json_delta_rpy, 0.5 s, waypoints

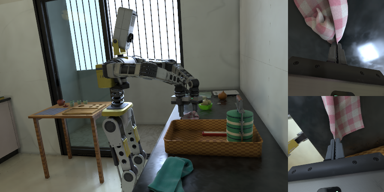R 446 -112 64, -1 0 -100, 98 -19 -1, 2. L 519 95 16, 0 0 -100, -77 64 0, 2. Base. Camera 605 -1472 495, -27 94 -21, 96 26 -9

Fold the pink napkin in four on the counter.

{"right": {"position": {"x": 2.2, "y": -0.3, "z": 13.9}, "rotation": {"roll": 0.0, "pitch": 0.0, "yaw": 1.5}, "grip": 0.00}, "left": {"position": {"x": -0.8, "y": -0.9, "z": 17.0}, "rotation": {"roll": 0.4, "pitch": -0.3, "yaw": 0.5}, "grip": 0.00}}
